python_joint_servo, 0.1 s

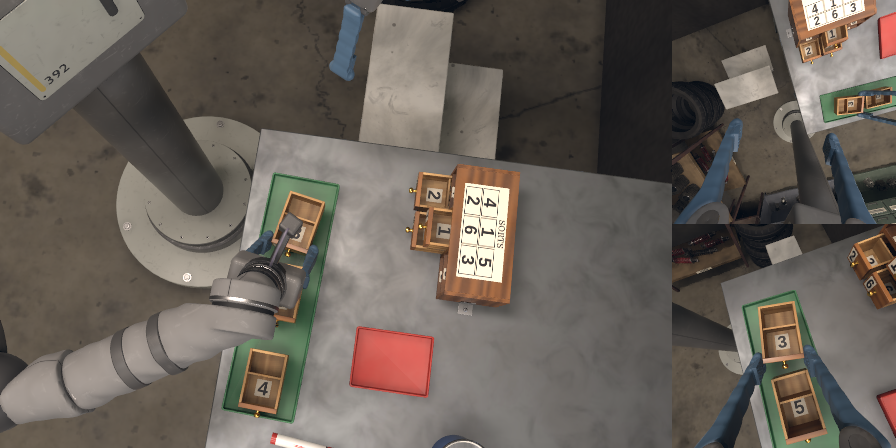R joints 63 26 -70 101 -122 99 -79, 443 22 902, -22 41 -88, 89 47 0, 59. L joints 102 66 -70 130 -121 142 -155, 347 284 1139, 0 0 -100, 19 -98 0, 124. Camera 610 -40 1860, -15 15 -98, 69 72 0
right.servo_j([1.105, 0.458, -1.229, 1.764, -2.125, 1.723, -1.377])
right.gripper.move(0.059)
left.servo_j([1.781, 1.146, -1.223, 2.263, -2.105, 2.474, -2.704])
left.gripper.move(0.124)

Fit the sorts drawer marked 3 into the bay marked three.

right.servo_j([1.077, 0.453, -1.181, 1.807, -2.210, 1.722, -1.174])
right.gripper.move(0.049)
